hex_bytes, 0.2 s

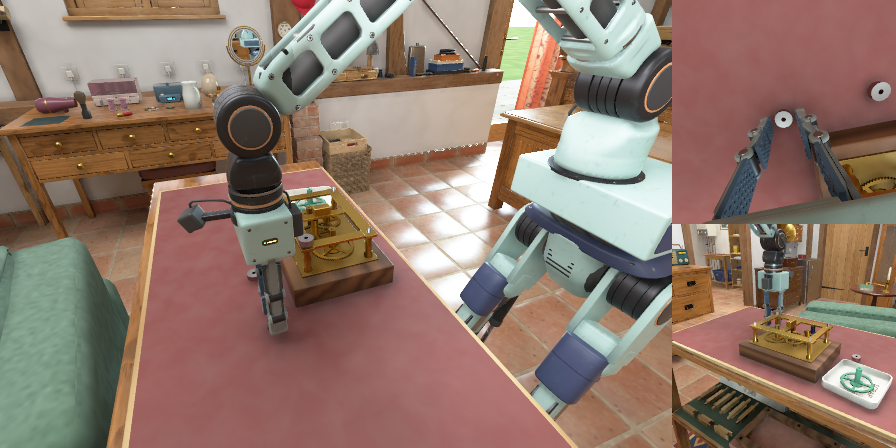R -97 378 380, 0 100 0, -39 0 92, 34. Base. Camera 428, -1 52 86, 100 1 0

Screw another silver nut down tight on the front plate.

7FE804861800800800C1A800800800
